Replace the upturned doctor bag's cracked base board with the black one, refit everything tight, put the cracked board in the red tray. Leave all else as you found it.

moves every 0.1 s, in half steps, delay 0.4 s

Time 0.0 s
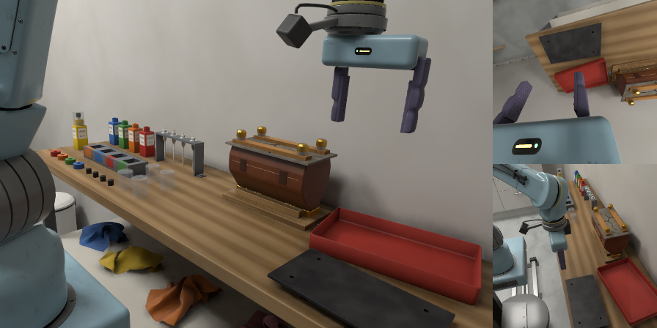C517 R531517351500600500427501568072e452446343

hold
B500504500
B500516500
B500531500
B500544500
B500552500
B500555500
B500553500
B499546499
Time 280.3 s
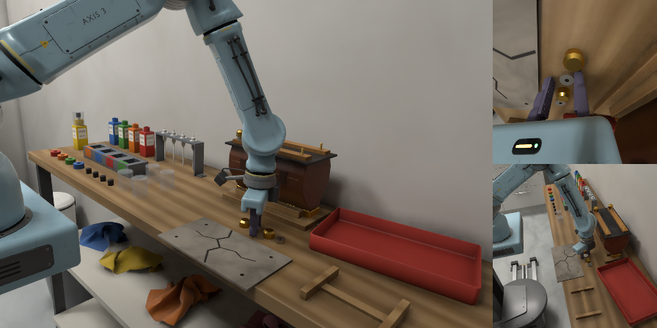C517 R512588418500600500522500598029e470467410

hold
R500496500
R500490500
R500470500500492500500
R497442501500480500500
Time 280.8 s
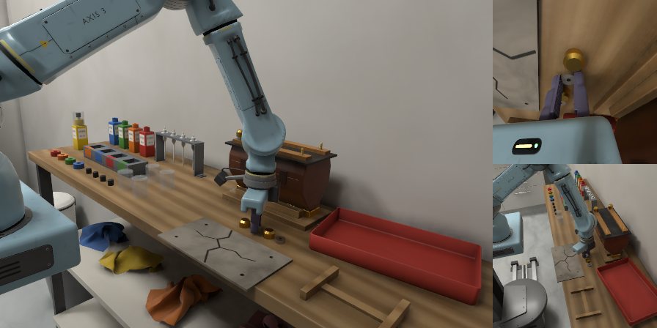C517 R512588418500600500522500598018e470467410

R496416500500470500500
R496400500500462500500
R498390499500458500500
R496390498500458500500
R499392502500458500500
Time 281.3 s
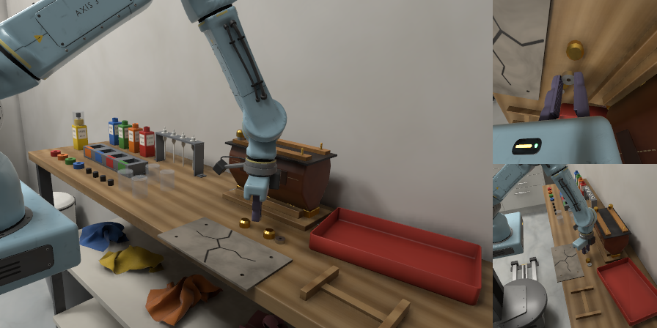C517 R512579418500600500512500599018e467462408

R507394505500456500500
R529404515500452500500
R553426528500448500500
R575454537500448500500
R584482541500454500500
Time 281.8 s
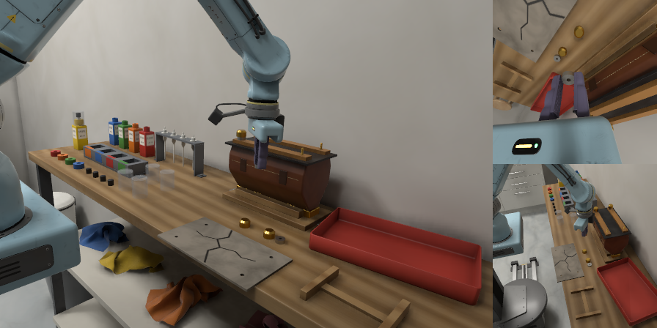C517 R511552418500600500477500597018e453446399

R572506536502464501500
R549520523502472501500
R524518510501484498500
R508510506501494498500
R501504503
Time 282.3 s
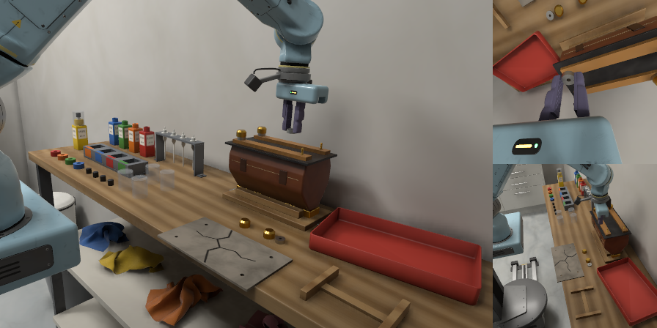C517 R526535425500600499436501577018e457449398

hold
hold
hold
hold
hold
R501516498
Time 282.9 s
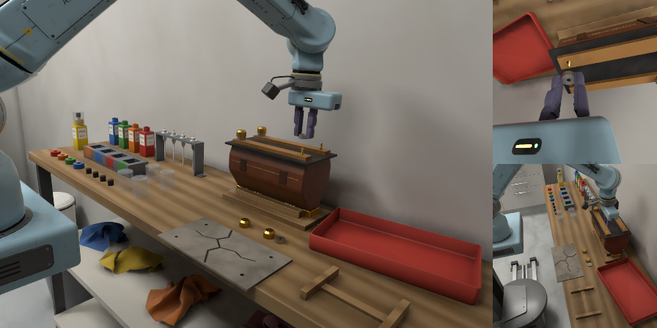C517 R533538429500600500426500568018e463455399

R501530498
R501532498
R500522500e511508496
R500512500
hold
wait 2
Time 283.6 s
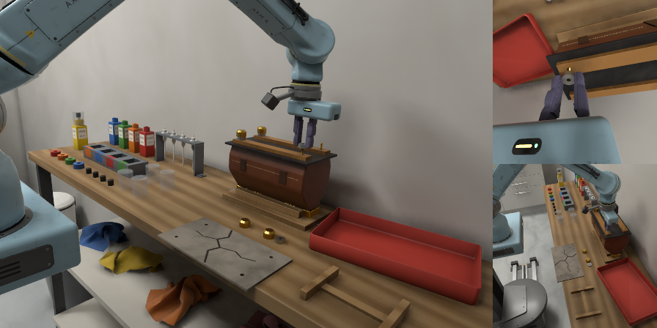C517 R533543428500600500426500567018e465456399

R500510500
R500518500
R500514500
hold
hold
R500500500500500500515
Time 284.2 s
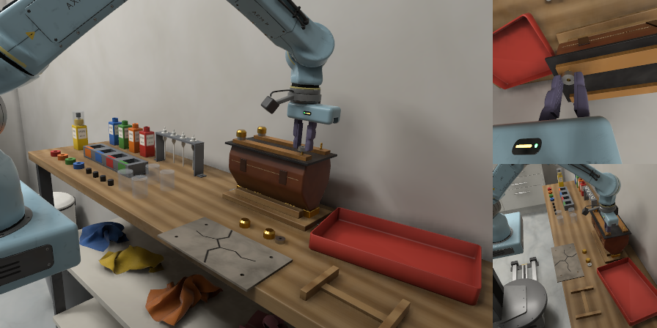C517 R533545428500600500426500568018e466457399

hold
hold
hold
hold
hold
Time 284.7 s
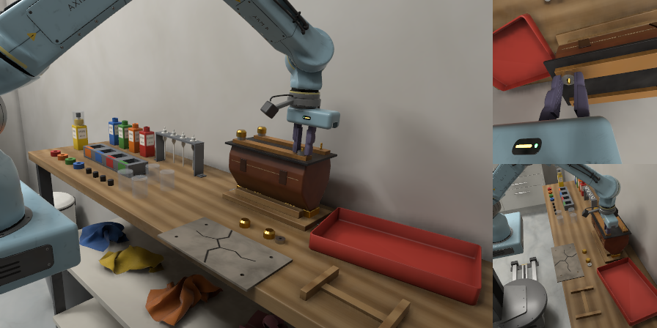C517 R533547428500600500426500568019e466458399

R499490502
R498472504
R487456501500488500500
R470446493500464500500
R445452485500448500500
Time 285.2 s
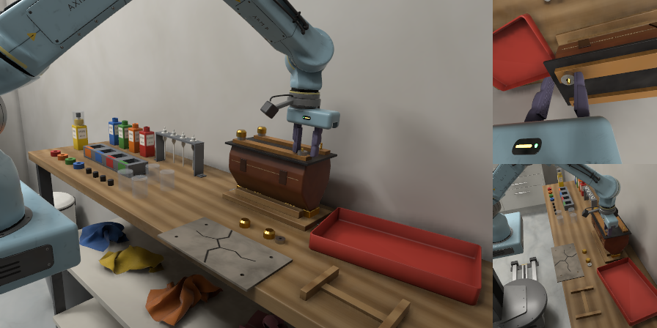C517 R533547428500600500426500567033e466458399

R416472476500440500500
R399500471498434499500
R396522472498428499500
R415550476500424500500
R444578478499424502500
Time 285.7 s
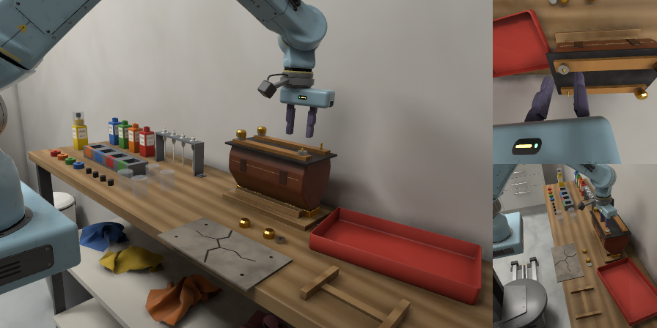C517 R526536427500600500413500549033e459450395

R470600483499428502500
R490608489500434500500
R501608492502440501500
R507602494500444500500
R504588495500452500500
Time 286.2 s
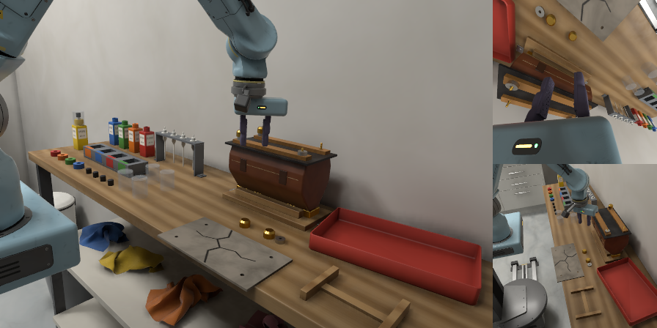C517 R503545420500600500401500483033e450441387

R502564496501464498500
R503536497501480498500
R503514499500492500500
hold
hold
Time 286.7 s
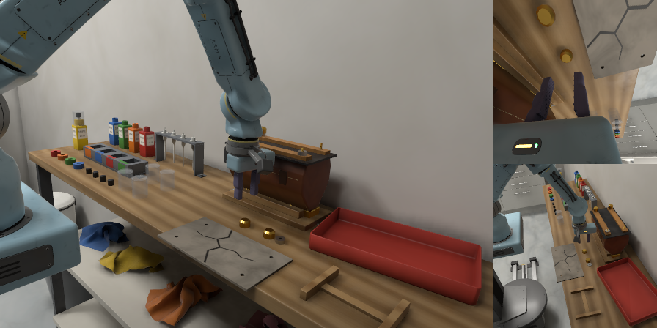C517 R502573419500600500426499433033e467455387

hold
hold
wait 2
R500520500
R500538500
R501548503
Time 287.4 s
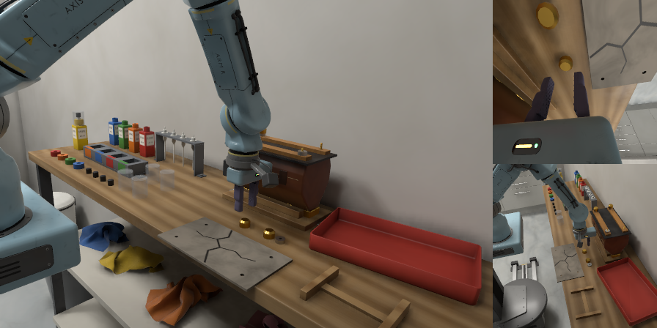C517 R503578418500600500433500426033e470458388

R503542503
R503526503
hold
hold
hold
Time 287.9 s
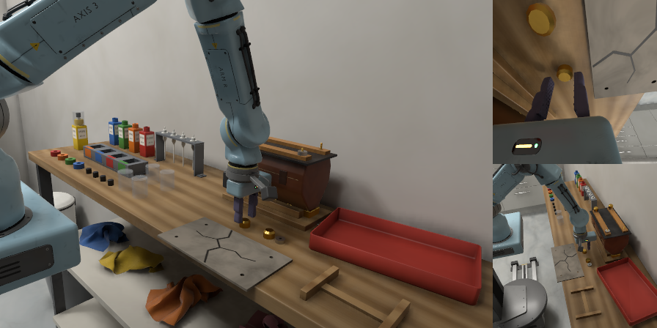C517 R503586418500600500432500426033e473463390

R500500500500500500467
hold
hold
hold
hold
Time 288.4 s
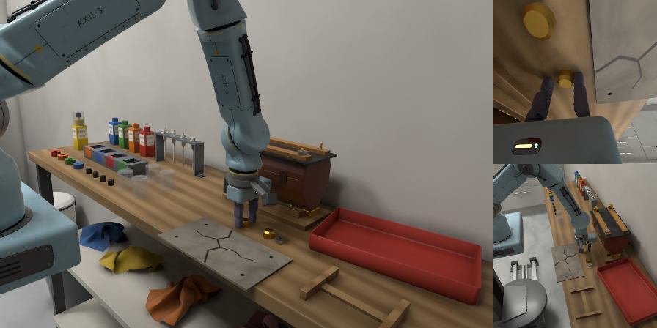C517 R503588419500600500433500426033e475465392

hold
hold
R500494500
R501484498500498500500
R501460498500492500500
R501438498500482500500
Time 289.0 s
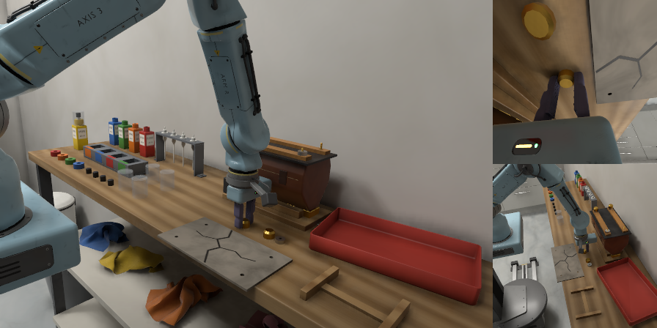C517 R503588419500600500433500426023e475465392

R501418498500476500500
R501404498500472500500
R501400498500470500500
R503400499500468500500
R505400498499470502500
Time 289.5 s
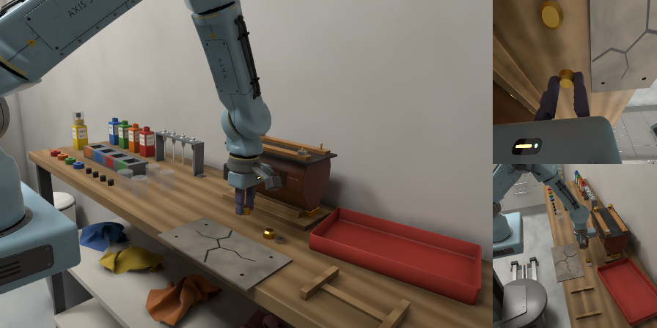C517 R503580418500600500438500422023e471460388

R511402500499470502500
R528410506502466501500
R548422510502462501500
R574446515500462500500
R590470518500464500500
